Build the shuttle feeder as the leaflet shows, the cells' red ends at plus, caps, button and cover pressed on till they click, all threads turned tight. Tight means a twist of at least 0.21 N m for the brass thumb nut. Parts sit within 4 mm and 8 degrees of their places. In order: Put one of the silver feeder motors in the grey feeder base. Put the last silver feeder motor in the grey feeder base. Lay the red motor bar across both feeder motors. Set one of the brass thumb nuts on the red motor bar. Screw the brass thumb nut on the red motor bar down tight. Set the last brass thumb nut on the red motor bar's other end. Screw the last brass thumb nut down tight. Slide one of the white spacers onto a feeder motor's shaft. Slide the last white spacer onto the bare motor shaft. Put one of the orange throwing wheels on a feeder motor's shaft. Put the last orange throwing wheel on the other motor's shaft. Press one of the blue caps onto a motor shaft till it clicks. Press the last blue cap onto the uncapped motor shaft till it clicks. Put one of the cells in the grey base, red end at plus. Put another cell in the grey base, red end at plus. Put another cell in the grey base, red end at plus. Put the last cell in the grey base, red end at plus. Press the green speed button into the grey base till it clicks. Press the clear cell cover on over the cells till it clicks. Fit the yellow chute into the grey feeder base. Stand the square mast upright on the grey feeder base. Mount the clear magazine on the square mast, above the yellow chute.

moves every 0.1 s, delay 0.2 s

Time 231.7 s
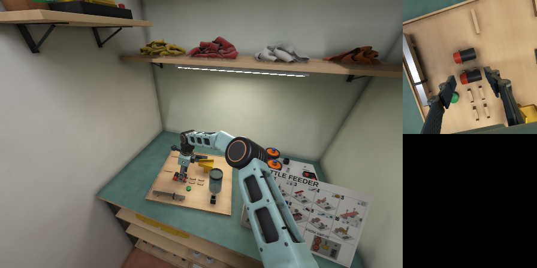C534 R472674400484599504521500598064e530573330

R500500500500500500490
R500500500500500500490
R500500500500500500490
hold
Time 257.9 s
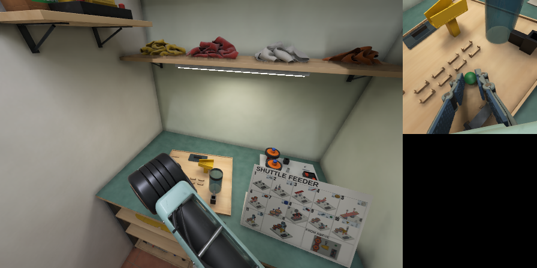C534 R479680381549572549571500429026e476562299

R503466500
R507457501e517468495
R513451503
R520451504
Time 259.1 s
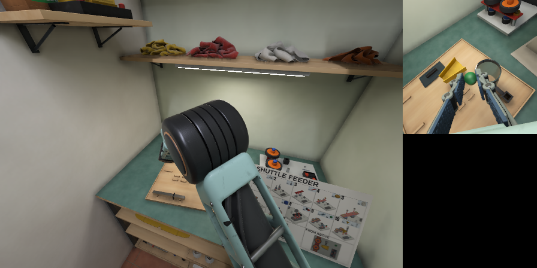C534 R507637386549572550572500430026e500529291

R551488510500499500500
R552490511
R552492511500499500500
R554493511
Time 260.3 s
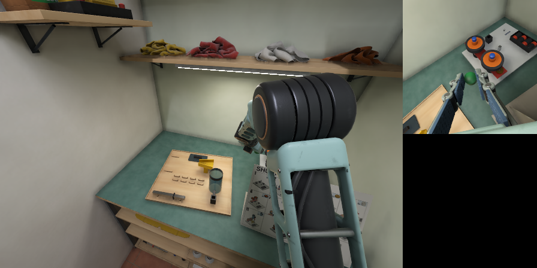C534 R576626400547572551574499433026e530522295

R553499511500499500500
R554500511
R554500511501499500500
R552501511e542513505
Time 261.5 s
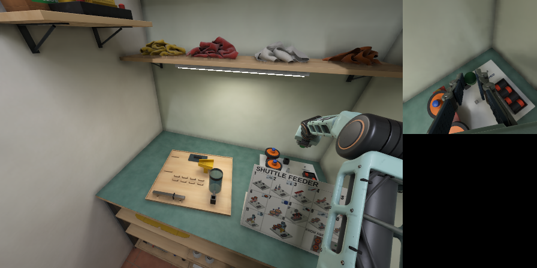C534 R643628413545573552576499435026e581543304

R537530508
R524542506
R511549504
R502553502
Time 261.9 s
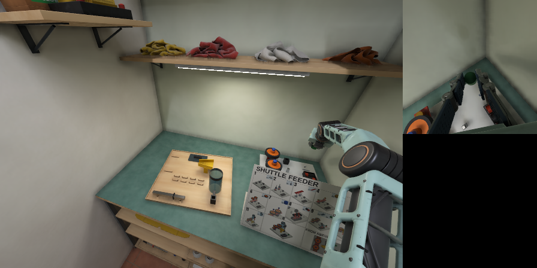C534 R666636417544573552576500435026e594563307

R497552501
R497547501
R498535500
R499522500
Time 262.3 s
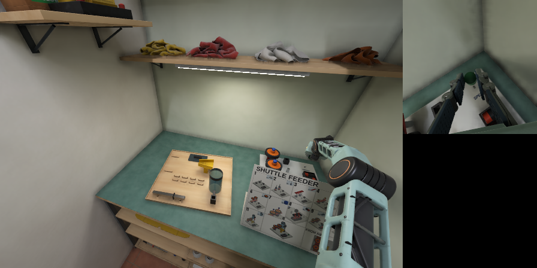C534 R669656418545572552576499435026e596577310

R500509500
R499503500
hold
hold
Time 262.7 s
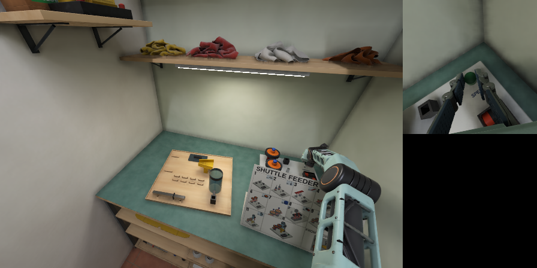C534 R669669418545572553576499435026e595584312

R500506501
R500512501
R500513501
R501508501
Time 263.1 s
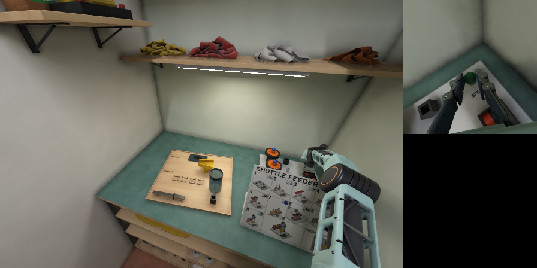C534 R669670418545572552576499435026e595585312

R500507500
R500505500
R500504500
hold
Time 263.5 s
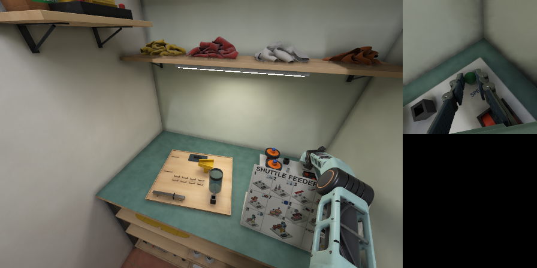C534 R669674419545572553576499435026e595589313

hold
R500501500
R500497500
R500493500
R500491500
R500495500
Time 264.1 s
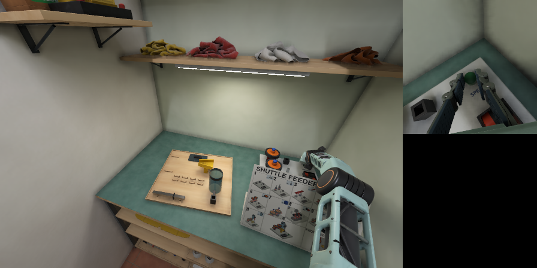C534 R669674419545572553576499435026e595588313

R500499500
hold
hold
R500504500
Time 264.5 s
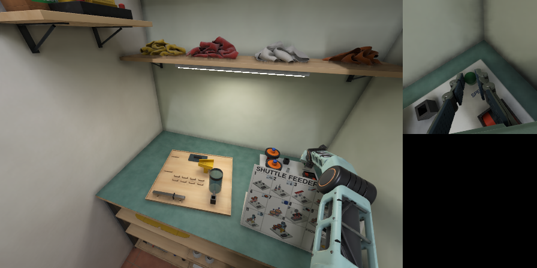C534 R669671419545572552576499435026e595587313

R501508501
R501509501
R500507501
hold
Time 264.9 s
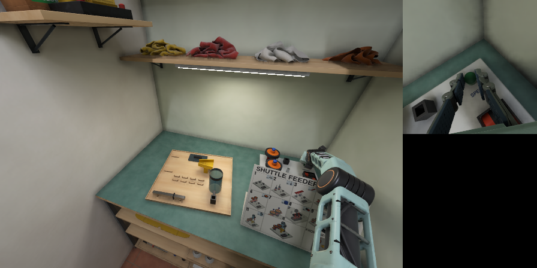C534 R669674419545572552576499435026e595588313

hold
R500501500
R500497500
R500493500
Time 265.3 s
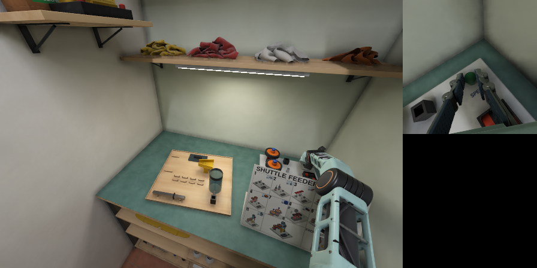C534 R669674419545572553576499435026e595590313

R500491500
R500494500
hold
hold
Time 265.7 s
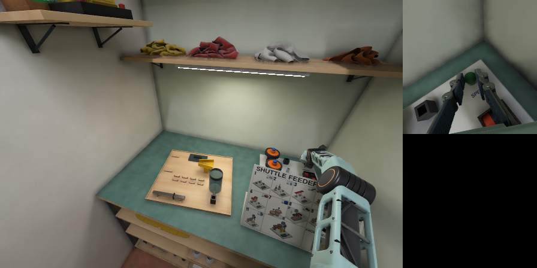C534 R669672419545572553576499435026e595587313

R499504499
R498509498
R498510498
R499508499
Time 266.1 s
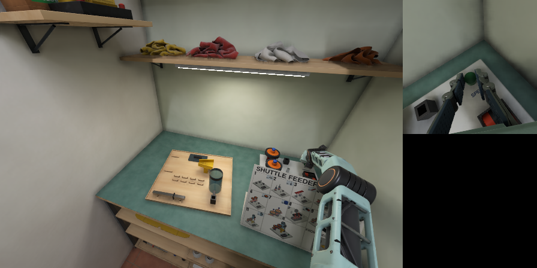C534 R669672419545572553576499435026e595587313

R500505500
hold
hold
hold
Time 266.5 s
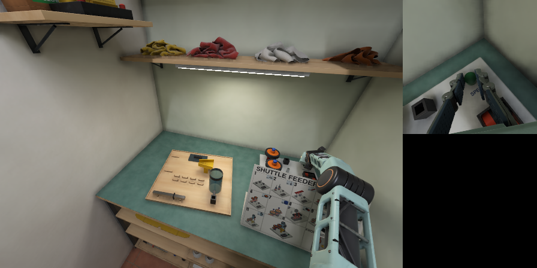C534 R669674419545572553576499436026e595588313

R499505499
R499508499
R500511499
R499513499
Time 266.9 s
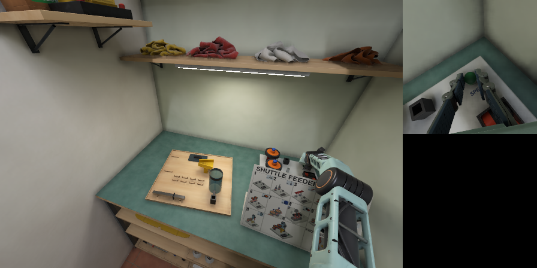C534 R669676418545572553576499435026e595589313

R499517499
R499520499
R499521499
R499519498
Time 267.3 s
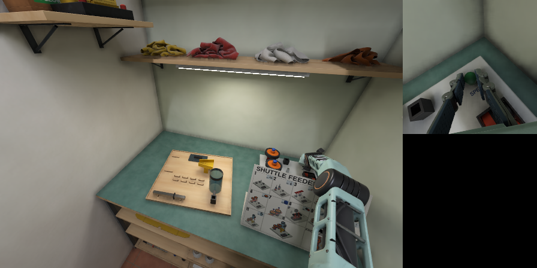C534 R669676420546571554576499435026e595591315

R499513498498500502500
R499505498e505500497
R499499498
R499495498
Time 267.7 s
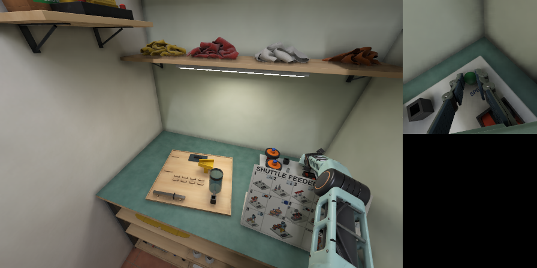C534 R669676419546571554577500436026e595590314

R499494498
R499493498
hold
hold
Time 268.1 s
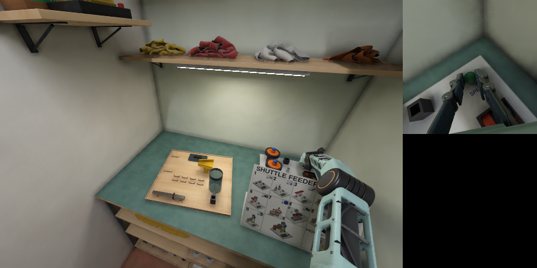C534 R668676418545572553577500436026e595589312

R499493498500500500511
hold
hold
hold
hold
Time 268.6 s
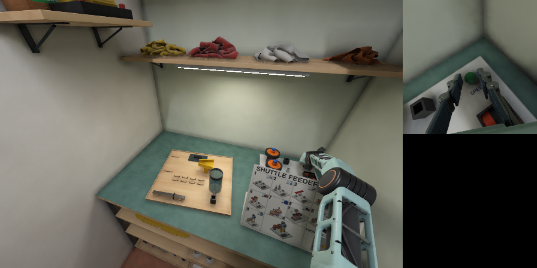C534 R669674418545572553577500436038e596588313

R500500500
hold
hold
R500491500
R500480500500501500500
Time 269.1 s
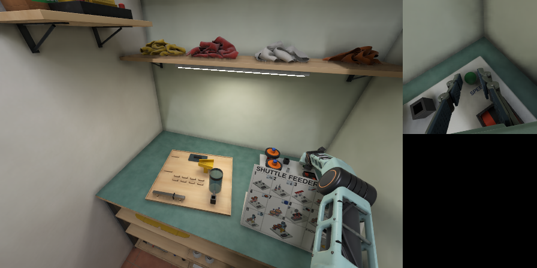C534 R668675418545572553577500436038e596588312

R500467500499504501500
R497459499498508502500
R494453499497512503500
R490454498496515504500
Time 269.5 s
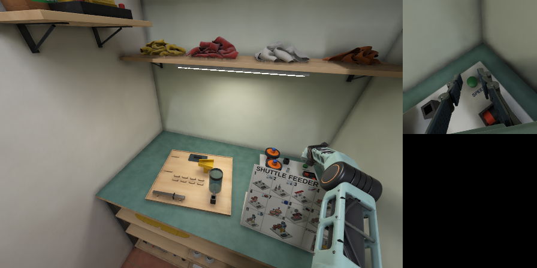C534 R669664418546573550574500433038e595582312

R485459496496517504500
R478464494496518504500
R468472492497519505500
R461482491497518505500
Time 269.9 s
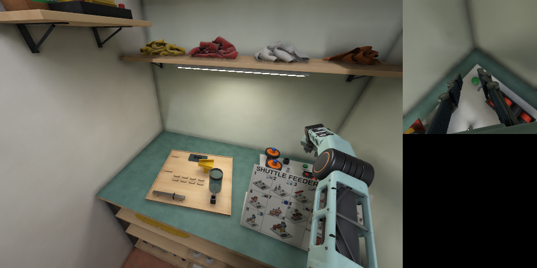C534 R663645417552578536557500418038e587573315

R456492490497515504500
R456500490498512503500e479480503
R467505492499507502500
R482508495
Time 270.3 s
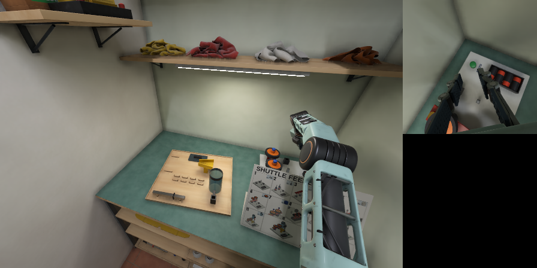C534 R646638413553582521536500407038e577565319

R493506498
hold
hold
hold
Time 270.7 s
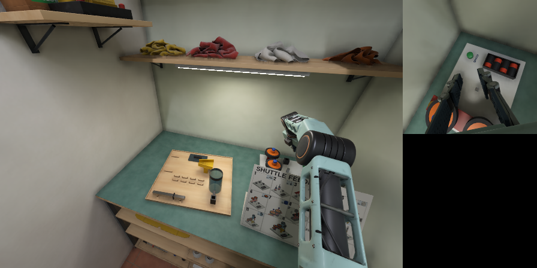C534 R639641411553583518532500405038e572560319

hold
B500501500
B500504500
B500507500
R499500500 B500510500
B500512500
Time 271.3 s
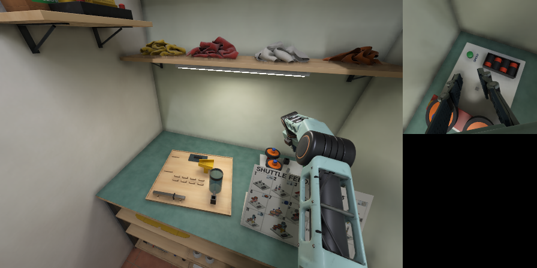C534 R639641411553583518532500405038e572560319

B500515500
B500518500
B500521500
B500523501
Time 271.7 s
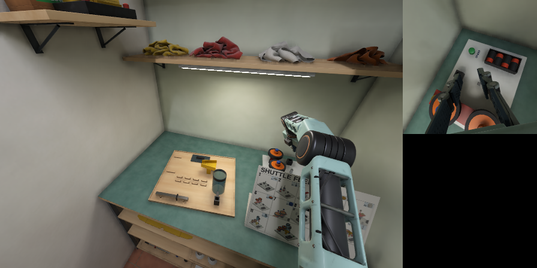C534 R639641411553583518532500405038e572560319

B499524501
B499526500
B500528500
B500531500
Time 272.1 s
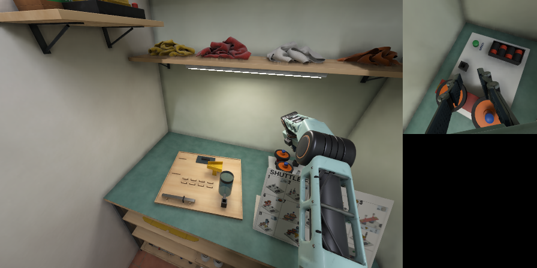C534 R639641411553583518532500405038e571560319

B500533501
B500534501
B500535500
B499537500
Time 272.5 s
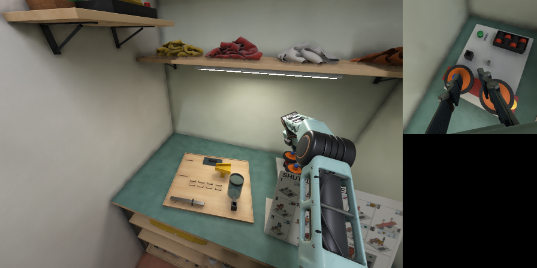C534 R639641411553583518532500405038e573560319

B499537501
B500539501
B500540500
B500540500
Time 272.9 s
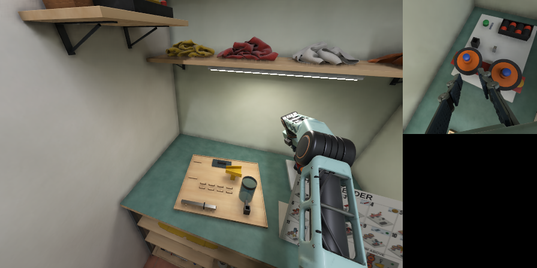C534 R639641411553583518532500405038e572560319

B499539501
B499540501
B500539500
B500538500
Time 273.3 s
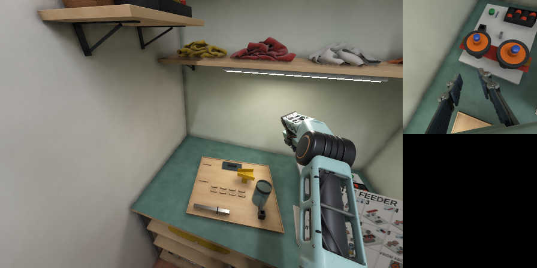C534 R639641411553583518532500405038e572560319

B500538501
B500538501
B500537500
B499536500
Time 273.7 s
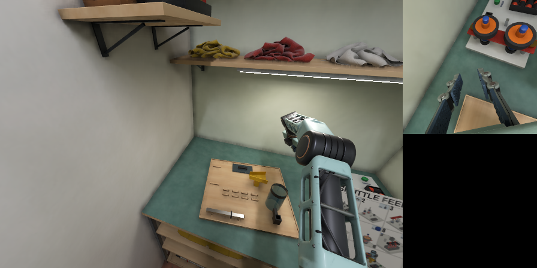C534 R639641411553583518532500405038e572560319

B499534500
B500532501
B500531501
B500529500
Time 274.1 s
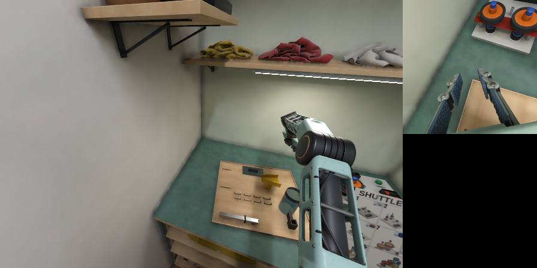C534 R639641411553583518532500405038e573560319

B500527500
B500525500
B499523501
B499520501
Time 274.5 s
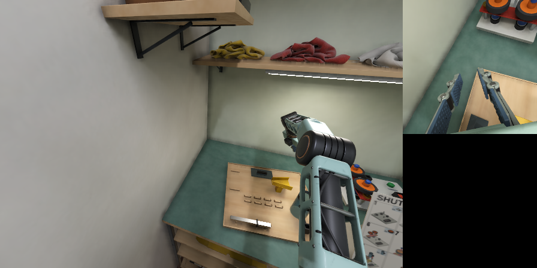C534 R639641411553583518532500405038e573560319

B500518500
B500515500
B500512500
B500510500
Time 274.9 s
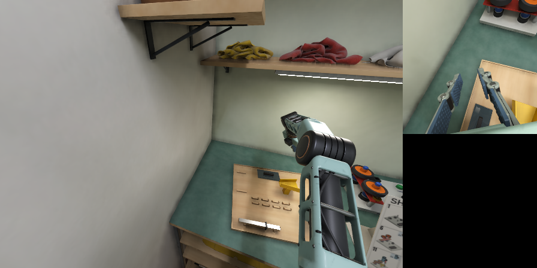C534 R639641411553583518532500405038e572560319

B500507500
B500504500
hold
hold
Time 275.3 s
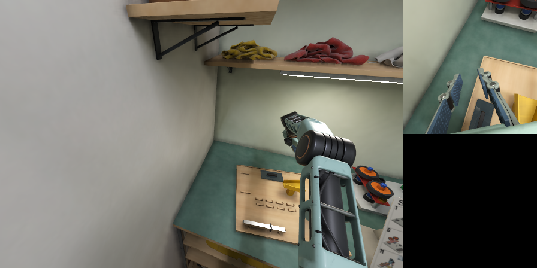C534 R639641411553583518532500405038e573560319

hold
R493496499
R485492497500501500496
R472493494499506502500
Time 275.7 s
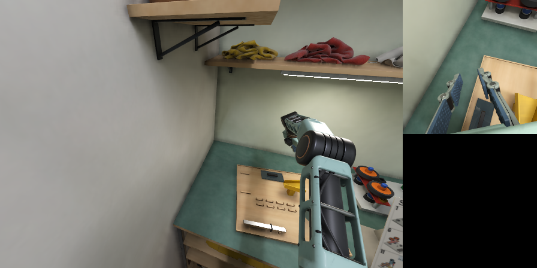C534 R639641411553583518532500405038e572560319

R462499492499511504492
R459505492499514504500
R461511491498516505500
R468519493498517506500
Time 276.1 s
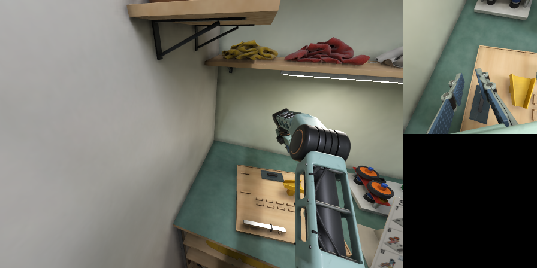C534 R626639408552585512521501402030e567555319

R474527494499517506500
R481534495500517505500
R487539497500516505500
R492542499500513504500
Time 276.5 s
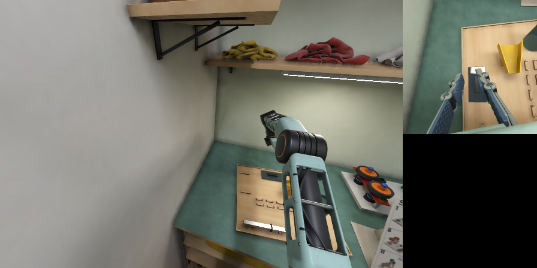C534 R612648406546589498496500400030e561562324

R496541499500510503500
R498531499501506502500
R499519500
R500509500
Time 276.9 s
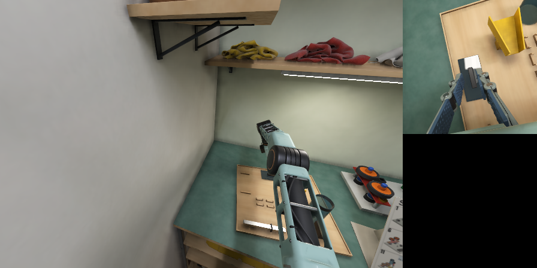C534 R609666405540591490478499403030e561579328

hold
hold
hold
R500506500
R500513500
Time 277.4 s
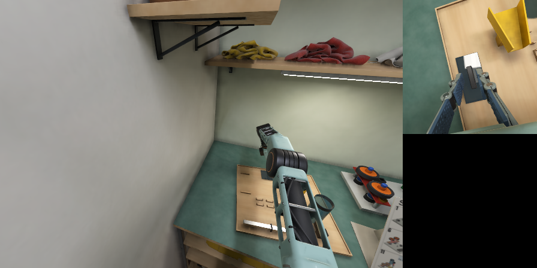C534 R609669405540591491477500403030e561582329

R500517500
R500517500
R500513500
R500508501
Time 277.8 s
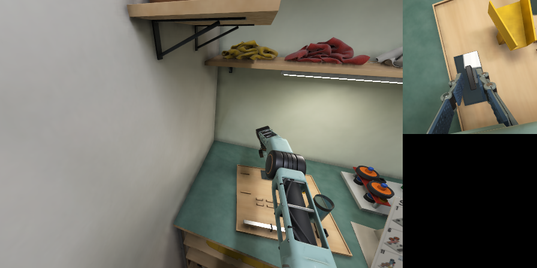C534 R609674405540591490477500403030e561585329

R500503501
hold
hold
R500500500500500500470
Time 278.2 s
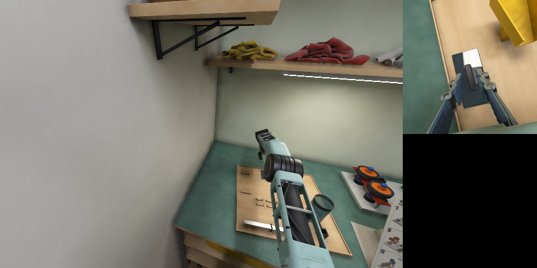C534 R609678405540591491477500403030e561588330

hold
hold
hold
hold
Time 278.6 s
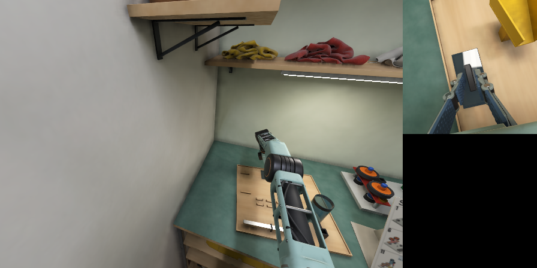C534 R609678405540591491477500403017e561588330

hold
hold
hold
R500492500
R500482500500499500500
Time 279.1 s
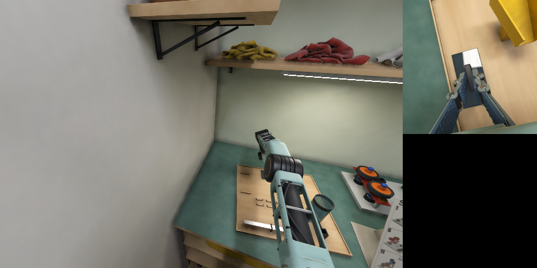C534 R609678405540591491477500403013e561588330

R500469500500497500500
R501459499499494500500
R503453499499489500500e505455487
R504452498500485500500
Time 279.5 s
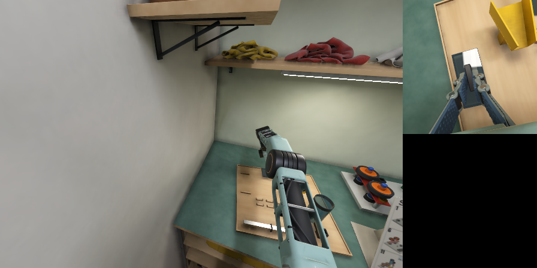C534 R609671405540591492479500402013e561581329

R507453498500484501500
R509456497499484501500
R513459496499483500500
R517464494500483500500
